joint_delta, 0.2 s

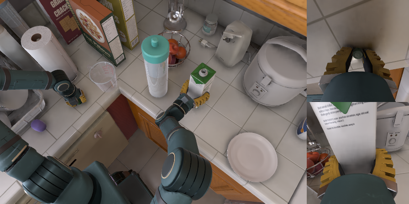R joints -25 67 6 97 22 -74 -32, 672 135 1073, 99 13 -1, 13 -99 3, 63. L joints -70 -32 -118 128 -72 42 79, 253 497 951, 0 0 -100, 97 -26 0, 23. Torso joints 185. Camera 310 -79 1845, 22 34 -91, 77 -63 -5

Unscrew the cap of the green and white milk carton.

R468455499587534452469490 L525522530505533503476524
